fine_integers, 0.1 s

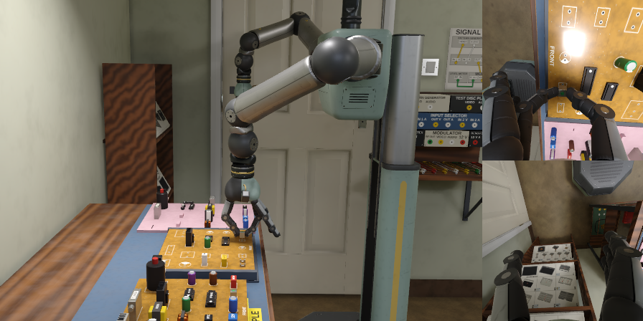R 390 -395 1023, 0 0 -100, 0 100 0, 126, tips 0 -75 145, 23 74 147, 0 74 147, -23 74 147. L 396 395 812, -1 0 -100, 100 1 -1, 8, tips 0 13 144, 23 -89 140, 0 -12 146, -23 -79 144. Base. Camera 410 1599 1237, -1 -98 -19, -100 0 1
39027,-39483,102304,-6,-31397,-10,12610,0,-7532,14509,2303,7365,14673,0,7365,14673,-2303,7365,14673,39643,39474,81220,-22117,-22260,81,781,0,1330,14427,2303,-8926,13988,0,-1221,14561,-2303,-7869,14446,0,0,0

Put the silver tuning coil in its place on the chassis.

39048,-39494,102289,-6,-31395,-33,12610,0,-7528,14510,2303,7360,14675,0,7360,14675,-2303,7360,14675,39632,39440,80918,-22116,-22257,86,0,0,496,14062,2303,-8984,13924,0,156,13948,-2303,-7847,14455,-2,-3,-5
